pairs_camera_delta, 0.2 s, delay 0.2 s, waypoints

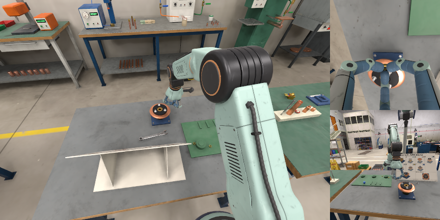R 50 -36 807, -1 54 84, -41 76 -50, 8, tips 0 -11 132, 11 6 132, -10 6 132. Base. Camera 1551, 0 -69 -73

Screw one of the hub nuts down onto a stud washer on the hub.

position x=-80 y=-16 z=+30 rotation rx=-9.1 ry=-17.0 rz=-23.2 grip=-8 thumb thumb_x=+0 thumb_y=+2 thumb_z=-2 index index_x=-4 index_y=-3 index_z=-3 middle middle_x=+4 middle_y=-3 middle_z=-3 | base forward=+0 left=+0 turn_left=+0.0
